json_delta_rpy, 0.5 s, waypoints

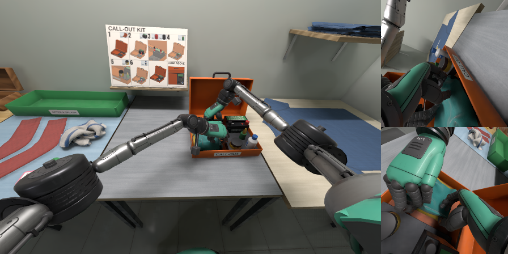R 592 -291 843, -18 -20 -96, 17 96 -23, 22, tips 15 28 124, 24 65 126, 7 66 125, -10 40 65, -21 39 60. L 510 -276 842, 30 -32 -90, 29 93 -24, 23, tips 15 -28 125, 23 -65 126, 6 -66 126, -10 -40 66, -21 -39 59. Base. Head -16 33. Camera 165 -25 1277, 71 -23 -66, -27 -96 4

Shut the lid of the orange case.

{"right": {"position": {"x": 0.0, "y": 0.0, "z": 30.0}, "rotation": {"roll": 4.5, "pitch": -1.2, "yaw": -0.7}, "grip": 0.24, "thumb": {"thumb_x": -0.3, "thumb_y": 0.6, "thumb_z": 0.3}, "index": {"index_x": 0.0, "index_y": -0.3, "index_z": 0.0}, "middle": {"middle_x": -0.1, "middle_y": 0.0, "middle_z": -0.1}, "ring": {"ring_x": 0.0, "ring_y": 0.1, "ring_z": 0.2}, "little": {"little_x": 0.5, "little_y": 0.1, "little_z": -0.6}}, "left": {"position": {"x": 0.0, "y": 0.0, "z": 30.0}, "rotation": {"roll": 4.4, "pitch": -0.8, "yaw": 1.7}, "grip": 0.23, "index": {"index_x": -0.1, "index_y": 0.0, "index_z": 0.0}, "middle": {"middle_x": 0.2, "middle_y": -0.5, "middle_z": 0.2}, "ring": {"ring_x": -0.1, "ring_y": 0.0, "ring_z": 0.2}, "little": {"little_x": 0.3, "little_y": 0.0, "little_z": 0.0}}, "base": {"forward": 0.1, "left": -0.5, "turn_left": 0.0}, "head": {"pan": 0.1, "tilt": 0.0}}
